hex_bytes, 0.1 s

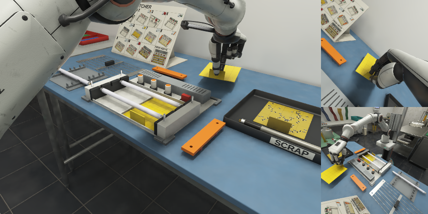R 221 291 790, 8 98 19, 40 -20 89, 0, tips 22 56 176, 33 75 177, 9 74 178, -14 59 80, -31 59 73. Base. Camera 380, 1 50 86, 100 -1 0

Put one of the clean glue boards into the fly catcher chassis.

8727777497FB7FB81EFFF800800800800800800800800800806813801800800800800800800
